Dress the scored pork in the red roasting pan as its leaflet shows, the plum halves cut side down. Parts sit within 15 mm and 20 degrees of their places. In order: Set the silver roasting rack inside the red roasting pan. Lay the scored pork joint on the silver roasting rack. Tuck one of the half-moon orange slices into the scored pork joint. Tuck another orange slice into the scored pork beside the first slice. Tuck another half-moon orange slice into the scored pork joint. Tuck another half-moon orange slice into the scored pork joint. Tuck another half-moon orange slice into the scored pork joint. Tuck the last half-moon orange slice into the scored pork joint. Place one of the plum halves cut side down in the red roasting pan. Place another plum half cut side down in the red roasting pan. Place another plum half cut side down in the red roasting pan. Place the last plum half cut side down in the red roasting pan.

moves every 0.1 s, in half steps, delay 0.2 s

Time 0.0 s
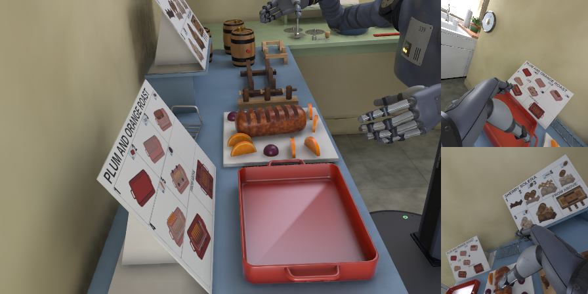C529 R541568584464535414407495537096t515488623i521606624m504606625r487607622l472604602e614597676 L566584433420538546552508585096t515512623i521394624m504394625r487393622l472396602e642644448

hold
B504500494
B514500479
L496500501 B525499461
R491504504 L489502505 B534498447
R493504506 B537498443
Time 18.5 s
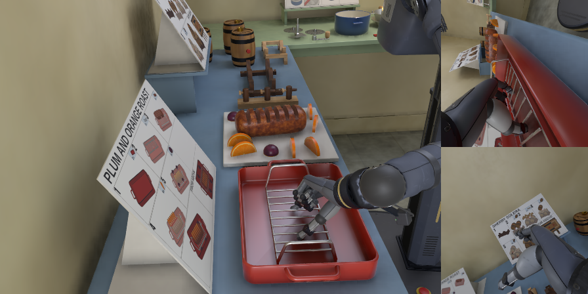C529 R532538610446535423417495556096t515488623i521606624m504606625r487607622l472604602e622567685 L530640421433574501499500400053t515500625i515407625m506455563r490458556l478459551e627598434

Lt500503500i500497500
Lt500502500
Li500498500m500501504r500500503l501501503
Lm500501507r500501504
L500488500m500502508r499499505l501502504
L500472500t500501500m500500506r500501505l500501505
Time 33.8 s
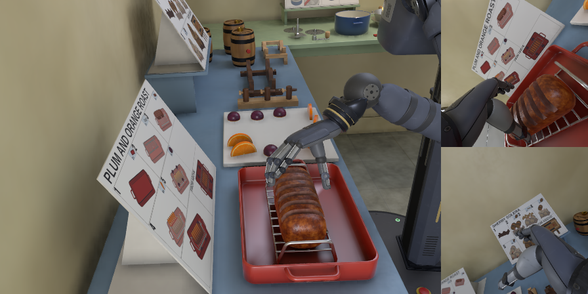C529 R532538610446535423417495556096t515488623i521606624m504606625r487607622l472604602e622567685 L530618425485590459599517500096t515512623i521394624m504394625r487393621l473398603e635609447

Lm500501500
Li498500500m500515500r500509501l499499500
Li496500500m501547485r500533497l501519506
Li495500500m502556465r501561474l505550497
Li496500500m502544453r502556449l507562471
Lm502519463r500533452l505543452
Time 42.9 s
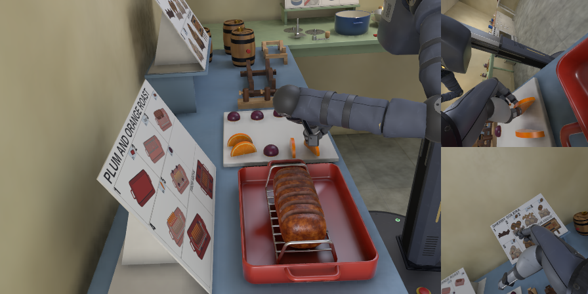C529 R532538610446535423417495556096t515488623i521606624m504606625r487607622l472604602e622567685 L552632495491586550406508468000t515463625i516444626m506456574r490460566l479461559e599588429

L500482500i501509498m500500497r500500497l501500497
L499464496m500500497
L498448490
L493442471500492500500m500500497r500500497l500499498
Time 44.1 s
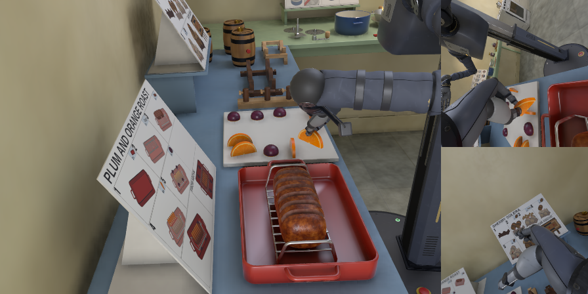C529 R532538610446535423417495556096t515488623i521606624m504606625r487607622l472604602e622567685 L546612469474586544422509438000t515463624i516445626m506456565r490459558l479459553e611569417

L485484421498462500500e532516505
L483484424498464500500e525508503
L481484424500464500500e517506502
L483484424500464500500e515506503
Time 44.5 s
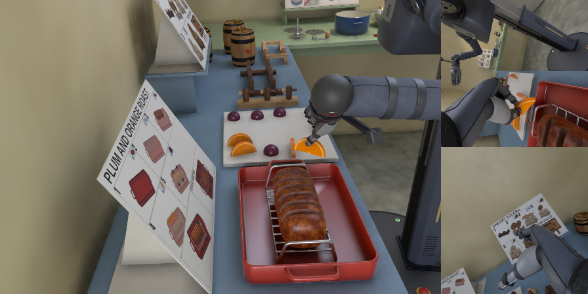C529 R532538610446535423417495556096t515488623i521606624m504606625r487607622l472604602e622567685 L541608450462586534445508417000t515463624i516445626m506456564r490458557l479459552e620573418

L483486424500462498500
L483486424498462500500
L481488424498464500500
L481490424500464500500
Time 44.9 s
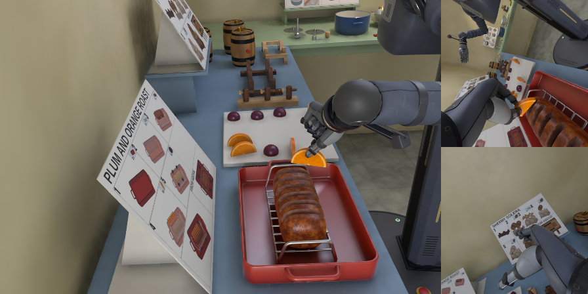C529 R532538610446535423417495556096t515488623i521606624m504606625r487607622l472604602e622567685 L538606435455586524467509406000t515463624i516445626m506456564r490458557l479459552e622574419

L480494420500464500500e499490496
L480504420498468500500
L481516424498478500500
L485526442500488500500
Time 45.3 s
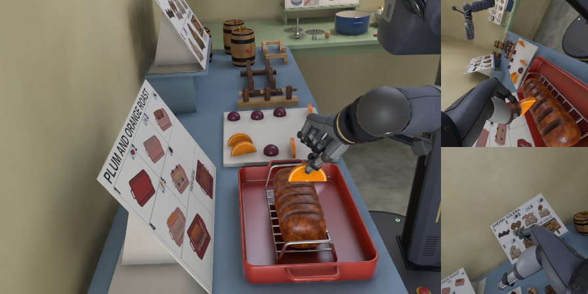C529 R532538610446535423417495556096t515488623i521606624m504606625r487607622l472604602e622567685 L533604415450586510496509401000t515463624i516445626m506456564r490458557l479459552e622573418

L493530471
L498526492
L500514500498500500500
hold
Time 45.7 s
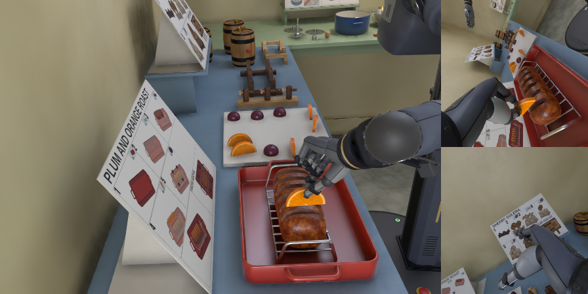C529 R532538610446535423417495556096t515488623i521606624m504606625r487607622l472604602e622567685 L531610407450586508501510400000t515463624i516445626m506456564r490458557l479459552e619572418

hold
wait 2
L500502500502500502500
L500508498505502503500
L498510498507502505500
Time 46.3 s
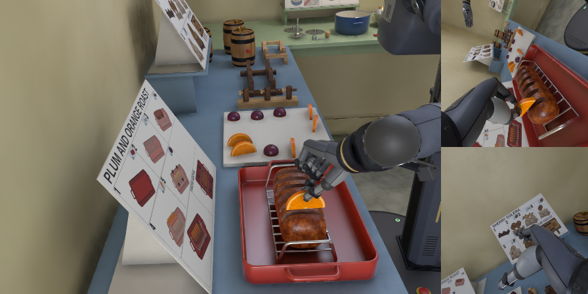C529 R532538610446535423417495556096t515488623i521606624m504606625r487607622l472604602e622567685 L531611407450586507501509400000t515463624i516445626m506456564r490458557l479459552e619573418

L498512498505502505500
L500512500505500503500
L500512500505500503500
L500510500t500492498i502509496r500499500
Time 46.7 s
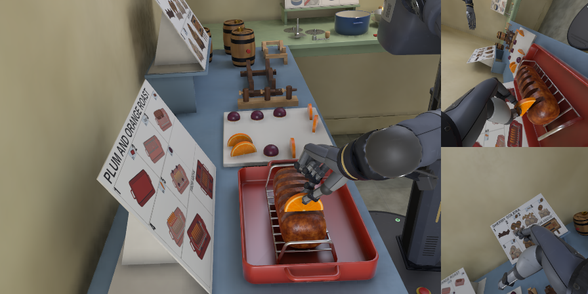C529 R532538610446535423417495556096t515488623i521606624m504606625r487607622l472604602e622567685 L531613407447584511499513401000t515463624i516445626m506456564r490458557l479459552e617574419

L502510500e502496498
L500512500
L500512500
L500510500
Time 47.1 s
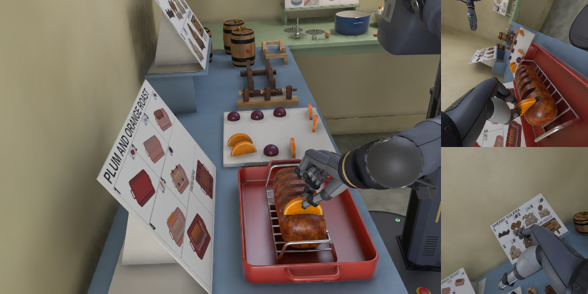C529 R532538610446535423417495556096t515488623i521606624m504606625r487607622l472604602e622567685 L531615407446583513499515401000t515464625i517446626m506456564r490458558l479459552e617575419

L500510500
L500510500
L500508500
hold
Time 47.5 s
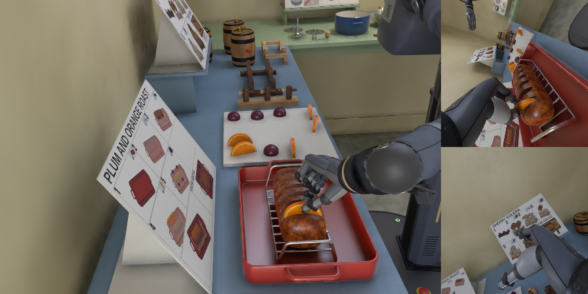C529 R532538610446535423417495556096t515488623i521606624m504606625r487607622l472604602e622567685 L531618407446583513499515401000t515463625i517445625m506456564r490458558l479459552e617575419

hold
hold
Lt501495499i501505499
Lt500499500i500501500
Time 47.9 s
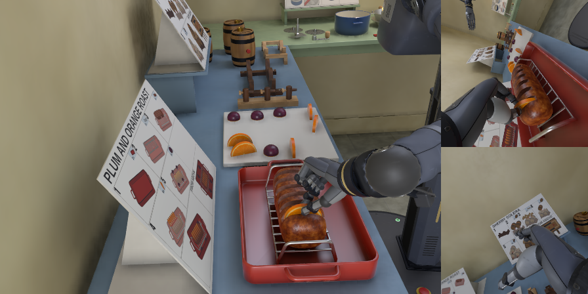C529 R532538610446535423417495556096t515488623i521606624m504606625r487607622l472604602e622567685 L531618407446583513499515401000t515463625i517445625m506456564r490458558l479459552e617576419

Lt500501500i500499500
Lt500503500i500498500
Lt500504499i500497499
Lt500505499i499495499m500500502r500501501l500500501
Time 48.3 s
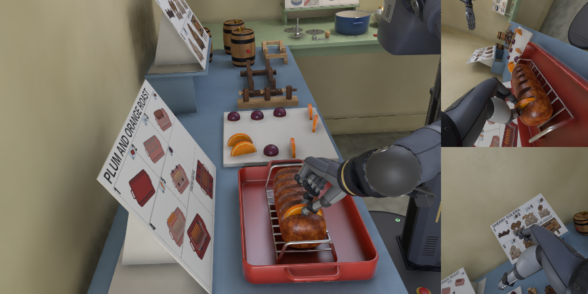C529 R532538610446535423417495556096t515488623i521606624m504606625r487607622l472604602e622567685 L531619407446583513499515401000t515464625i517444626m506456564r490458558l479459552e617576419

Lt500503500r500500503l500501504
Lm500501507r500500504l500501503
L500494500r500501503l500500503
L500484502t500499500m500499504r500500502l500500503
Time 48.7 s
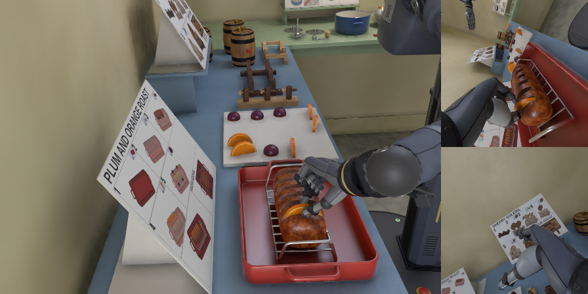C529 R532538610446535423417495556096t515488623i521606624m504606625r487607622l472604602e622567685 L531618407446583513499515401006t515469625i516439625m506456567r490458560l478460555e617576419

L500470508m500500502r500500502l500500502
L495458524m500500502r500500502
L490456545m500500502r500500502l501500501
L484468573498500500500m500500502r500500502
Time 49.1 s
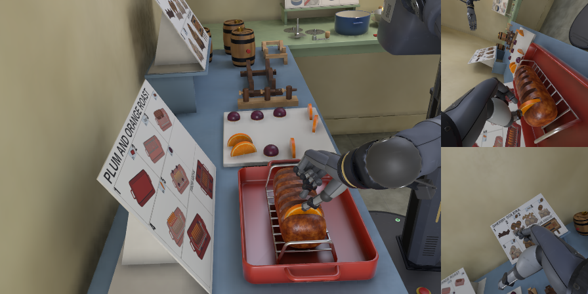C529 R532538610446535423417495556096t515488623i521606624m504606625r487607622l472604602e622567685 L530613409446583513499515401006t515468625i516438625m506457572r490459563l478460558e618575419

L478482593498498500500r500500502e522514507
L476494602498498502500l500501501e518514506
L476502602498498502500r500501501e512512506
L478506601
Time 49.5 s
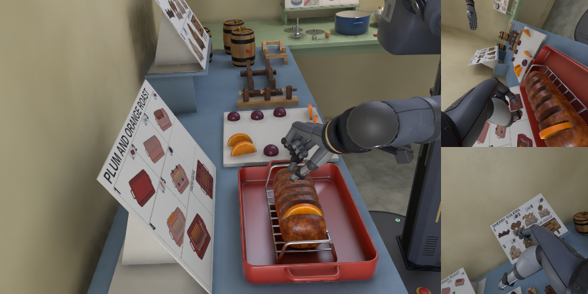C529 R532538610446535423417495556096t515488623i521606624m504606625r487607622l472604602e622567685 L526608424446583511500513401006t515468625i516438625m506457574r490459565l479460559e621577420

L476508602498498502500
L476510604
L476510604498498502500e485498499
L476508602499498504500e478490495
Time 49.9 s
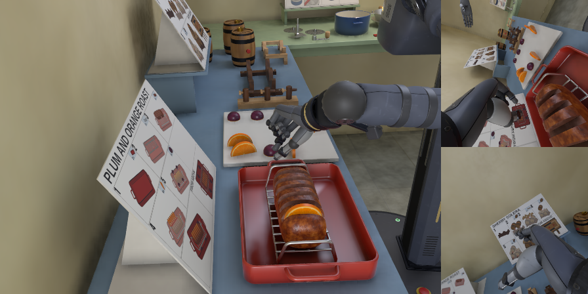C529 R532538610446535423417495556096t515488623i521606624m504606625r487607622l472604602e622567685 L521609446445583509501511401006t515468625i516438625m506457574r490460566l478461559e622579421

L476510602499498504500e470488494
L476510602e457482493
L476510602498498502500e448480495
L476510602e439492503
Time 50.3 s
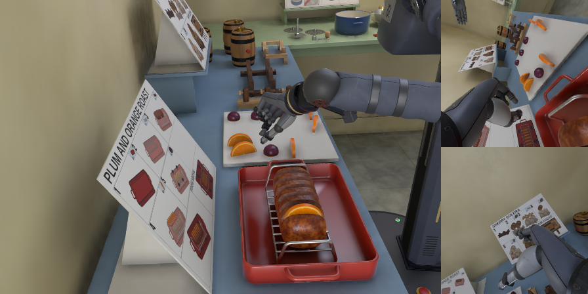C529 R532538610446535423417495556096t515488623i521606624m504606625r487607622l472604602e622567685 L516611468443582507503510401006t515468625i516438625m506457574r490460566l478461559e618577420

L475512600498498502500e438516516
L475514600498498502500e439544532
L475516598498498502500e443564546
L477518589
